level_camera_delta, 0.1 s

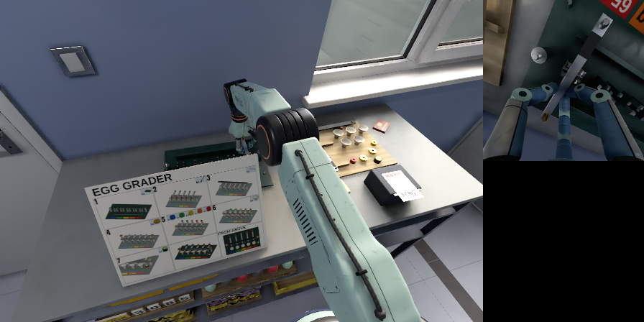R 10 655 658, 9 100 -2, -98 9 -19, 10, tips 0 -18 147, 9 6 144, -8 6 143. Base. Head -15 48. Camera 704, 0 74 67, 100 0 0

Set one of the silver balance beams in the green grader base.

R500503500500500500490t500516492i500490498m498490498 B500500500
